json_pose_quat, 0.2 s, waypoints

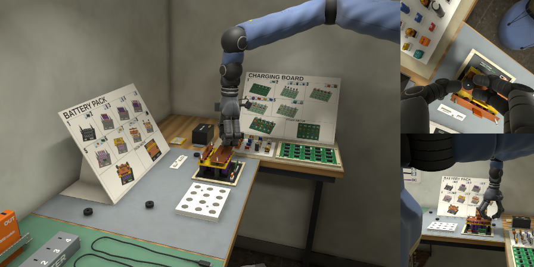R 674 -420 885, 1 5 -100, -49 87 4, 19, tips 0 -22 159, 15 20 160, -15 20 160. Base. Camera 459 615 1320, 27 -90 -35, -96 -30 1
{"arm": {"position": [0.674, -0.420, 0.885], "rotation": [0.009, -0.252, 0.967, 0.022], "gripper": 0.019, "thumb": [0.000, -0.022, 0.159], "index": [0.015, 0.020, 0.160], "middle": [-0.015, 0.020, 0.160]}, "base": [0.000, 0.000, 0.000]}

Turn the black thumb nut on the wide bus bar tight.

{"arm": {"position": [0.675, -0.420, 0.884], "rotation": [0.011, -0.306, 0.952, 0.020]}}
